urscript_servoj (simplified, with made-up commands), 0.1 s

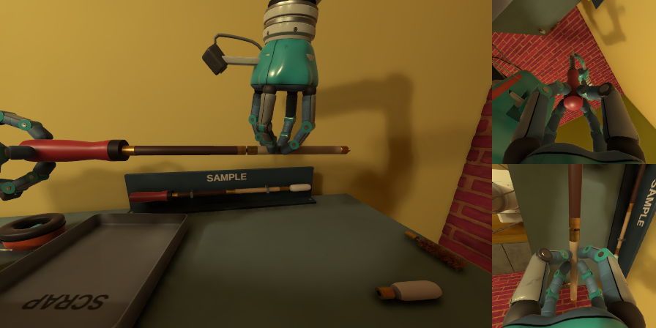R joints 113 48 -91 113 103 -74 130, 408 -97 1060, 18 0 -98, 70 -70 13, 13, tips 0 -12 121, 15 0 123, 0 14 123, -14 0 122. L joints 44 78 -58 104 2 56 -10, 412 214 1056, 0 -100 0, 99 0 -15, 21, tips 0 14 121, 15 0 121, 0 -20 122, -18 0 122. Torso joints 449. Base. Camera 169 -14 1093, 96 -14 -24, -15 -99 0
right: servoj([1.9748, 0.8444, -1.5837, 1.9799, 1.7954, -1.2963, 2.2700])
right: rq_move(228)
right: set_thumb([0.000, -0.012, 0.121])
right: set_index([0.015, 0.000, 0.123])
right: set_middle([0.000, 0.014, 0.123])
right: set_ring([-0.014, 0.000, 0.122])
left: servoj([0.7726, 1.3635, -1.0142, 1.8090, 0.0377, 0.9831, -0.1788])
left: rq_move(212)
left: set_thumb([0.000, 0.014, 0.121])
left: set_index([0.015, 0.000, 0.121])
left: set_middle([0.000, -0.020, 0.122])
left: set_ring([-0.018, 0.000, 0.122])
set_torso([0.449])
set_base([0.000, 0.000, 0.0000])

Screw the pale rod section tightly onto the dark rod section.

right: servoj([1.9648, 0.8345, -1.5778, 1.9455, 1.8314, -1.3126, 2.2360])
right: rq_move(255)
right: set_thumb([0.000, 0.016, 0.098])
right: set_index([-0.024, 0.000, 0.083])
right: set_middle([0.000, -0.025, 0.082])
right: set_ring([0.025, 0.000, 0.083])
left: servoj([0.6835, 1.3253, -0.8749, 1.8042, -0.0624, 0.9829, -0.5791])
left: rq_move(243)
left: set_thumb([-0.002, -0.004, 0.109])
left: set_index([-0.018, -0.009, 0.094])
left: set_middle([-0.007, 0.024, 0.081])
left: set_ring([0.025, -0.006, 0.078])
